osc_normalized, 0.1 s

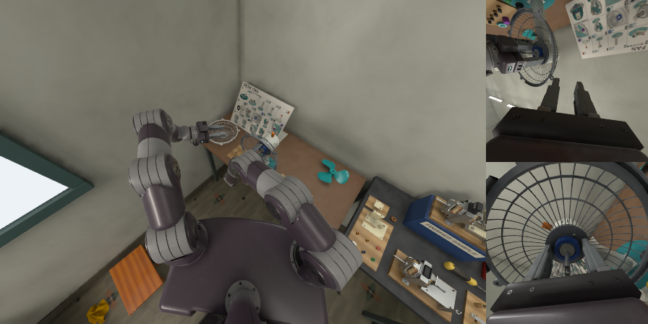R 542 -26 217, 81 -58 0, -34 -48 -81, 57. L 574 183 306, 40 -89 -21, 89 32 32, 30. Base. Camera 13 11 904, 54 7 -84, 12 -99 0

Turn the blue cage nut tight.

[0.000, 0.003, 0.000, -0.003, 0.003, 0.000, 0.14, 0.000, 0.000, 0.000, 0.000, 0.000, 0.000, 0.36, 0.000, 0.000, 0.000]
